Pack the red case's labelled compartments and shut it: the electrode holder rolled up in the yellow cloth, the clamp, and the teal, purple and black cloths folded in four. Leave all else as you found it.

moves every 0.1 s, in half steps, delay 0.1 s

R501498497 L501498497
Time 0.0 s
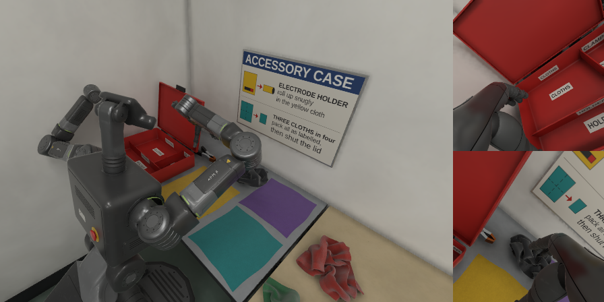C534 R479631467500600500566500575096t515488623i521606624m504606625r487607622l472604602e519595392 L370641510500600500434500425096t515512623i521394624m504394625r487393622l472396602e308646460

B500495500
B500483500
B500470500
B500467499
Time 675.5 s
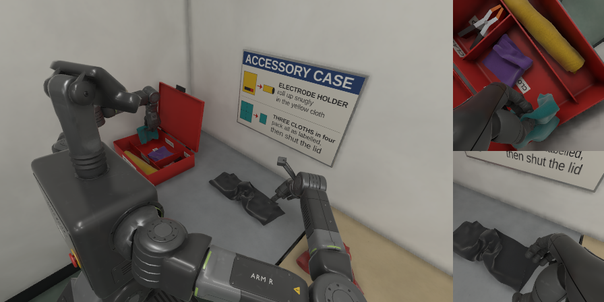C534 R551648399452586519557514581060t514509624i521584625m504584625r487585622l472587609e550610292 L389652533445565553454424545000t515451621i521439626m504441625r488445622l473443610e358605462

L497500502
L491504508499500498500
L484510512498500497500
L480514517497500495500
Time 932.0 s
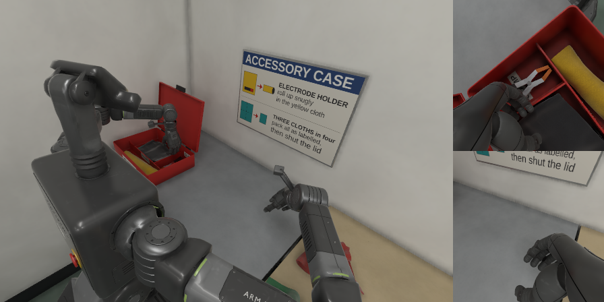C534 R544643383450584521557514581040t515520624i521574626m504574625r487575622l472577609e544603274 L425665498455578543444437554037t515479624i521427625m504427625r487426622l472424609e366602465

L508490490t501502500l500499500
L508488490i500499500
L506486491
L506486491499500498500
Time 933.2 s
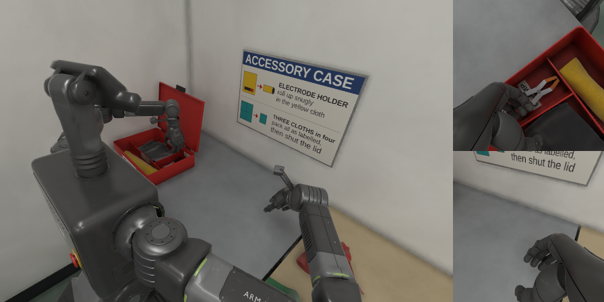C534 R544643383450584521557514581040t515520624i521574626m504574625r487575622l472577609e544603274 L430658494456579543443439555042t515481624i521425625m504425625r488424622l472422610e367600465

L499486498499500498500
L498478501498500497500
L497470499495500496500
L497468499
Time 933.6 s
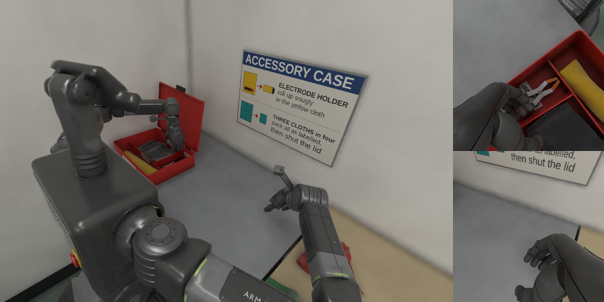C534 R544643383450584521557514581040t515520624i521574626m504574625r487575622l472577609e544603274 L430656493457580542443440556042t515482624i521424625m504425625r488424622l472422610e367599465

L497468499498500497500
L499468498498500497500
L496468498495500496500
L497474499e496484498
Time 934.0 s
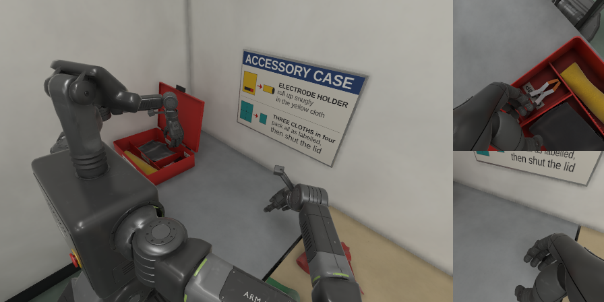C534 R544643383450584521557514581040t515520624i521574626m504574625r487575622l472577609e544603274 L430649493459582540441443557042t515482624i521424625m504425625r488424622l472422610e366597465

L497482499e499486498
L500490500e503494501
L499496498
hold
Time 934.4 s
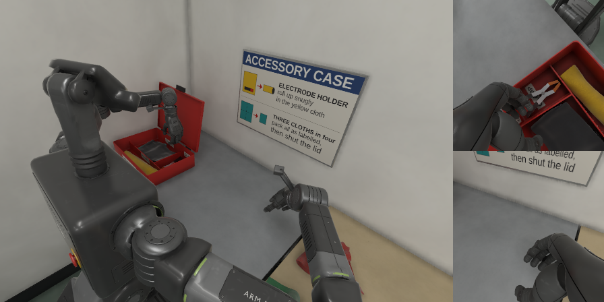C534 R543643383450584521557514581040t515520624i521574626m504574625r487575622l472577609e544604274 L430646493460583539441444558042t515482624i521424625m504425625r488424622l472422610e366596465

hold
hold
L498492501498496497500
L498482504497490495500
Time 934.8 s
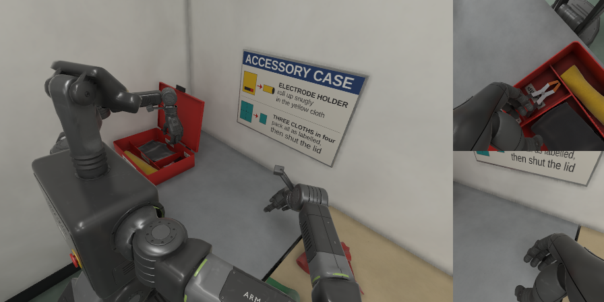C534 R544643383450584521557514581040t515520624i521574626m504574625r487575622l472577609e544604274 L430645493460583538440445558042t515482624i521424625m504425625r488424622l472422610e365595464

L495470508497484490500
L494464509496478489500m500499500r500499500l500499500
L492460507496476489500
L494456509496474489500t500501500i500499500
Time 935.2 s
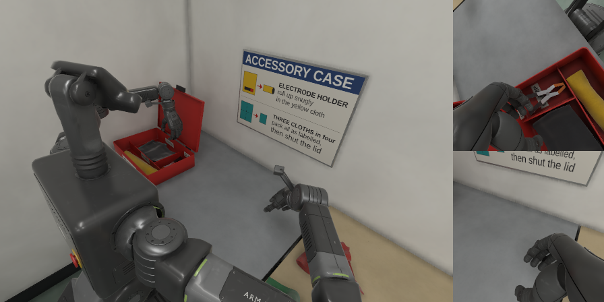C534 R544643383450584521557514581040t515520624i521574626m504574625r487575622l472577609e544604274 L429639494461587531430451551042t515482624i521424625m504424625r488424622l472422610e364595464

L494454509494474487500
L493454511493472485500
L492456510494474487500r500499500
L492454510494474487500t500501500m500499500l500499500
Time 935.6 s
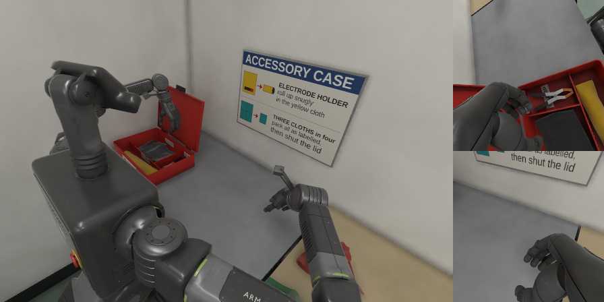C534 R544643383450584521557514581040t515520624i521574626m504574625r487575622l472577609e544604274 L428631496465592520417460538044t515482624i521424625m504424625r488424622l472421610e361593463

L492456510494474487500
L493456511494472487500i500499500
L493456511494474487500
L495454510494474487500
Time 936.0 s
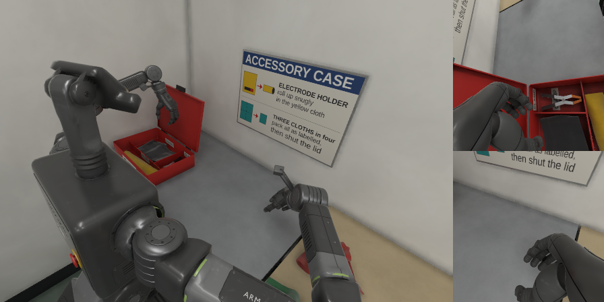C534 R543643383450584521557514581040t515520624i521574626m504574625r487575622l472577609e544604274 L426622498471595510407469522045t515483624i521423625m504423625r488423622l472421610e359592462

L494456513494474487500e492486495
L496456516497472488500e492486495
L497456518501472486500e489486493
L497458518503474486500e490492495
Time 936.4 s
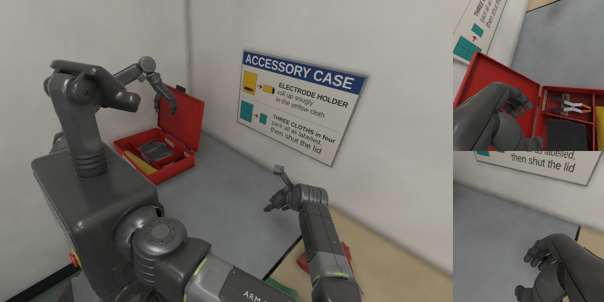C534 R543643383450584521557514581040t515520624i521574626m504574625r487575622l472577609e544603274 L426612501480598501402480502045t515483624i521423625m504423625r488423622l472421610e356589460

L495456519503474486500
L498454520505474485500
L497458523505474485500
L499456522503474486500
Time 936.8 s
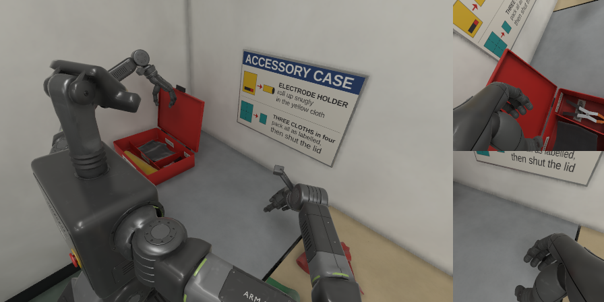C534 R543643383450584521557514581040t515520624i521574626m504574625r487575622l472577609e544603274 L426604505489599501402490485045t515483624i521423625m504423625r488423622l472421610e355588460

L497456523503474486500
L499456522502474485500
L500458523502472485500
L501460525503472486500
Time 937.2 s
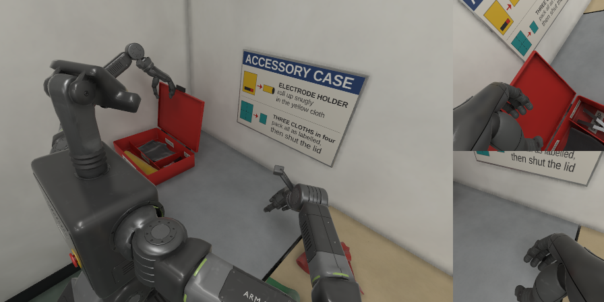C534 R543643383450584521557514581040t515520624i521574626m504574625r487575622l472577609e544603274 L426594511501600502407502464045t515483624i521423625m504423625r488423622l472421610e354587459

L505462527505474485500
L509466530505474485500
L512470535506474487500
L517474539509474488500
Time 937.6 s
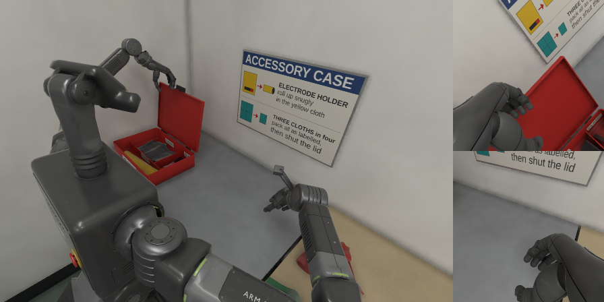C534 R543643383450584521557514581040t515520624i521574626m504574625r487575622l472577609e544603274 L428587518510599507416512447045t515483624i521423625m504423625r488423622l472421610e355585459

L521478543510476489500
L523484547510476489500e516488504
L527490549510474489500
L530492550510476489500
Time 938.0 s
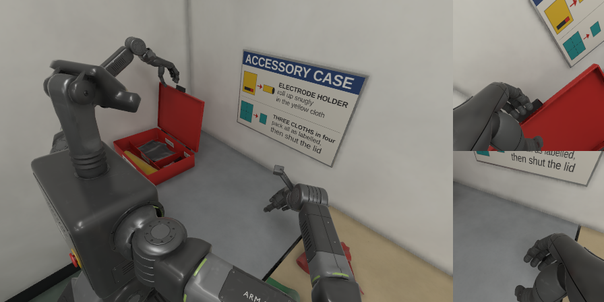C534 R543643383450584521557514581040t515520624i521574626m504574625r487575622l472577609e544603274 L432584527516598514426521436045t515483624i521423625m504423625r488423622l472421610e358584460

L531500547506486494500
L530504542
L527506533
L521506523
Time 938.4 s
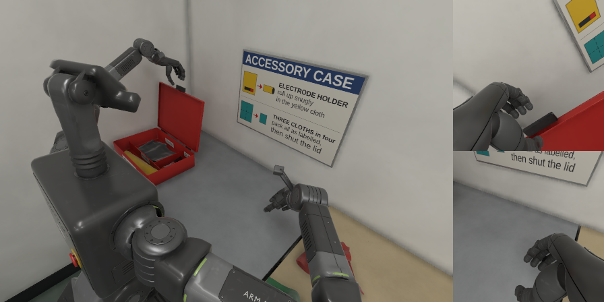C534 R543643383450584521557514581040t515520624i521574626m504574625r487575622l472577609e544603274 L439585536518597519433526430045t515483624i521423625m504423625r488423622l472421610e365582462

L509502511
hold
L498498497
hold
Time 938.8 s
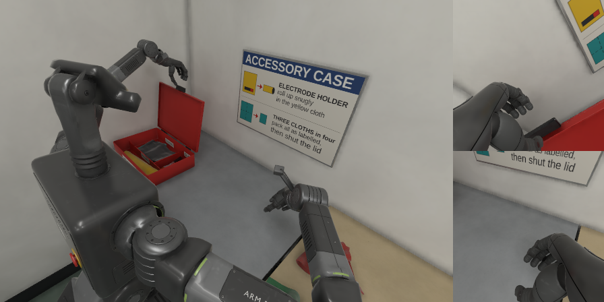C534 R543643383450584521557514581040t515520624i521574626m504574625r487575622l472577609e544603274 L441585539518597519433526431045t515483624i521423625m504423625r488423622l472421610e369582463

hold
L499500498
L499502498
L499506498t500497500i500501500m500501500r500501500l501501500
L499508498t500493499i500504499m500502499
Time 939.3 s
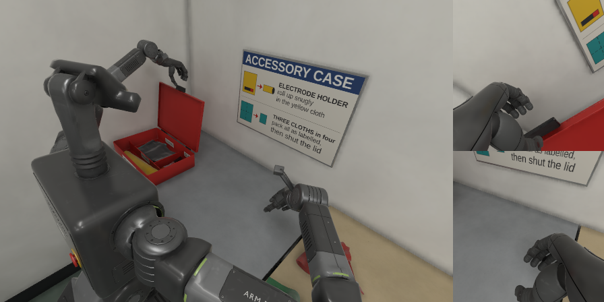C534 R544643383450584521557514581040t515520624i521574626m504574625r487575622l472577609e544603274 L441586539518597519433526431045t515483624i521423625m504423625r488423622l472421610e369582463

L499510498t500498500i500501500m500501500
L499508498r500502500l500502500
L499508498i500500501m500501501
L499508498m500501500
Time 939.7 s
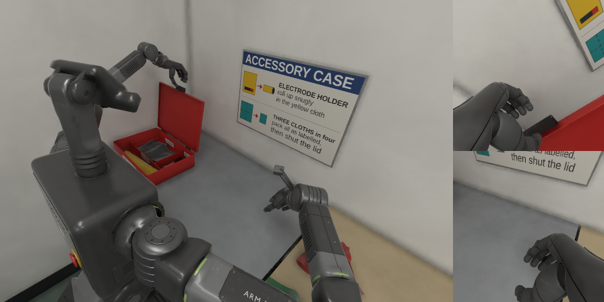C534 R543643383450584521557514581040t515520624i521574626m504574625r487575622l472577609e544603274 L441588539518597519433526431041t515480624i521424625m504424625r488424622l473422610e368584463

L499510498499500498500t500499500i500503500m500502500r500501500l500501500
L499510498t500495499
L499510498t500499500i500501500
L499510498t500499500i500501500m500502500r500502500
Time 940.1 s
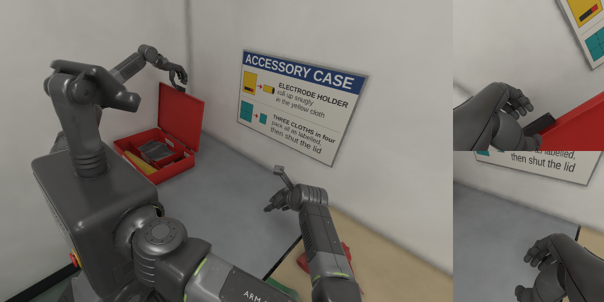C534 R543643383450584521557514581040t515520624i521574626m504574625r487575622l472577609e544603274 L441591539518597518433526430037t515478624i521427625m504426625r488426622l473424610e367585463

L499510498t500498500i500503500l500502500
L499508498t500500501i500501500l500500499
L499510498i500502500m500501500r500502500
L499510498t500500501r500503500l500504500
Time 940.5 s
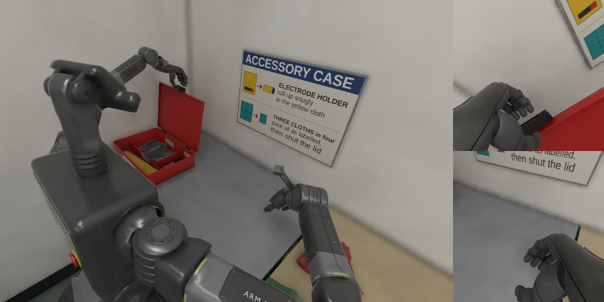C534 R543643383450584521557514581040t515520624i521574626m504574625r487575622l472577609e544603274 L441593539518597519433526430034t515478624i521429626m504428625r488427622l473425609e366586463

L498510497t501492498i500505499m500503499
L498508497t500497499i500502500m500503500
L496508498t500496499i500502500m500501500r499502500l500503500
L496506498t500492498i499504499m500501499
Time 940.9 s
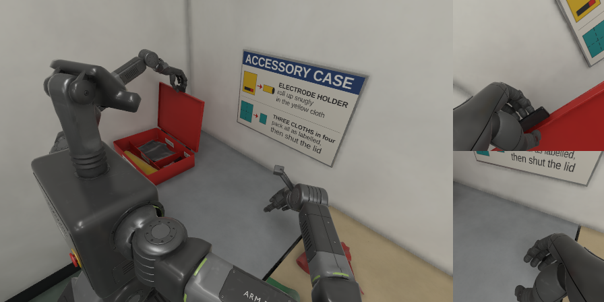C534 R543643383450584521557514581040t515520624i521574626m504574625r487575622l472577609e544603274 L441596539518597518433526431027t515473624i521432625m504430625r488430622l473429609e365587463

L498504497t500501500i500501500m499500500l500501500
Lt500495499i500504499m500503500r500501500
Lt500504502i500499501m500501501
Lt500500501i500500501m500499500
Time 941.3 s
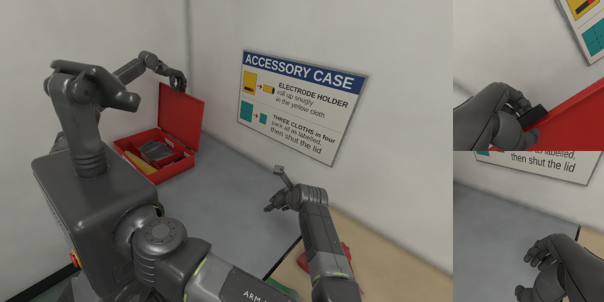C534 R543643383450584521557514581040t515520624i521574626m504574625r487575622l472577609e544603274 L440597538518597519433526431021t515470623i521435625m504432625r487432622l472430609e364588463

Lt500504501i500498501m500501500
Li500499500m500501500
L495498496e493494497
L493498492
L491496489
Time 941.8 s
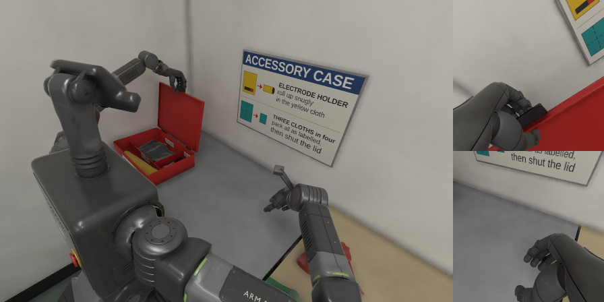C534 R544643383450584521557514581040t515520624i521574626m504574625r487575622l472577609e544603274 L440597538518597519433526431026t515474624i521433626m504433625r487432622l473429609e363587463

L490496487502500499500
L486494485l500501500
L482494483502498499500
L480492479503498498500l500502500
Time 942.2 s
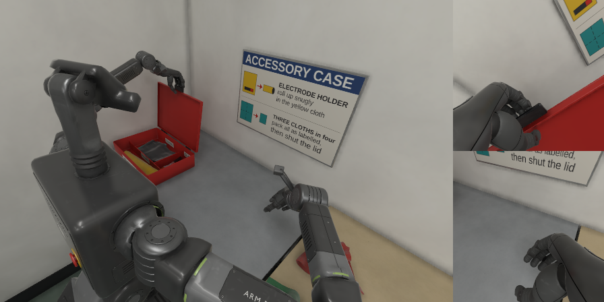C534 R543643383450584521557514581040t515520624i521574626m504574625r487575622l472577609e544603274 L438597536519596519433527431026t515474624i521433626m504433625r487432622l472429609e360588462

L478494476503500498500
L476494475
L475494473502500496500
L475494473502500496500
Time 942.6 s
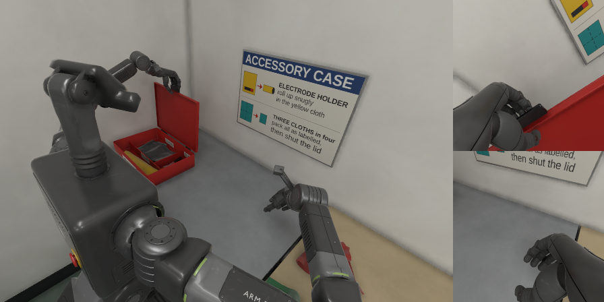C534 R543643383450584521557514581040t515520624i521574626m504574625r487575622l472577609e544603274 L433595531520595522434530431026t515474624i521433626m504433625r487432622l472430609e352590459

L474496472502500496500
L475496473502500496500
L475498473502500496500
L477500474503500498500
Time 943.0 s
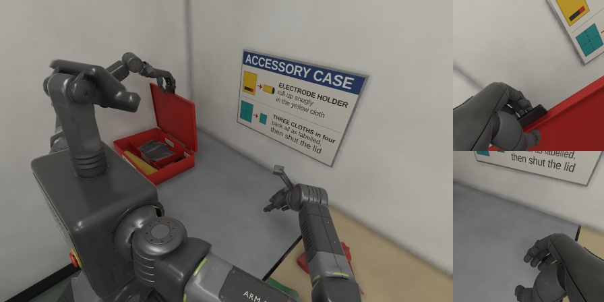C534 R543643383450584521557514581040t515520624i521574626m504574625r487575622l472577609e544603274 L428595526523594524435533432026t515474624i521433626m504433625r487432622l472431609e347592456

L477502474503500498500
L477502474502500496500l500499500
L476502475502500496500
L476502475502500496500
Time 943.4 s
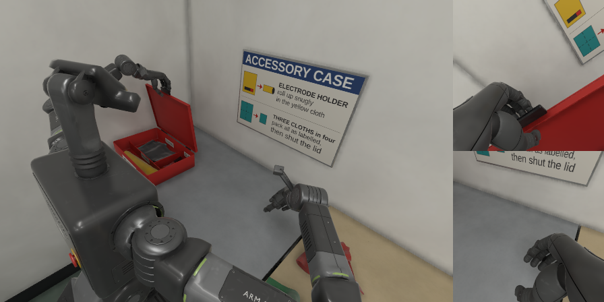C534 R543643383450584521557514581040t515520624i521574626m504574625r487575622l472577609e544603274 L423596520525593526436536433026t515474624i521433626m504433625r487432622l472430609e338595451

L478504476503500498500
L479504477503500498500
L480504479502500496500
L484504482502502496500
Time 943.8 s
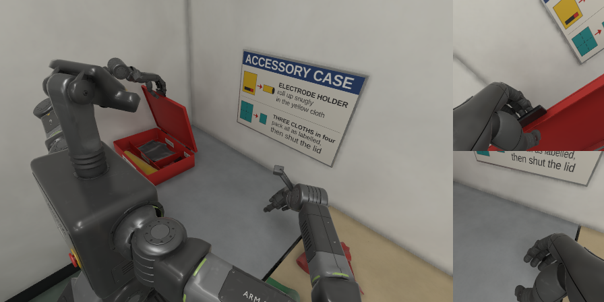C534 R543643383450584521557514581040t515520624i521574626m504574625r487575622l472577609e544603274 L419597516526592528436539433026t515474624i521433626m504433625r487432622l472430609e334597447

L488504484
hold
L499500498
hold
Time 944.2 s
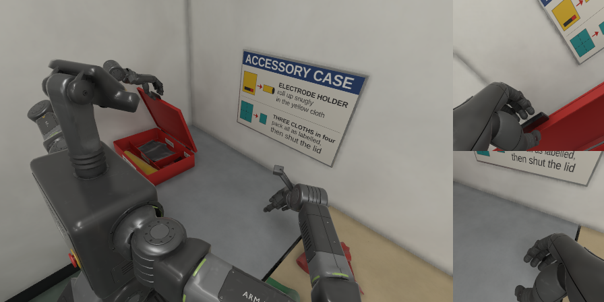C534 R543643383450584521557514581040t515520624i521574626m504574625r487575622l472577609e544603274 L416598514528592529436540434026t515474624i521433626m504433625r487432622l472430609e331599444

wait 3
L503498501
Lt499500500
hold
Lt499499500
hold
hold
L496502498502500499500
L492506491
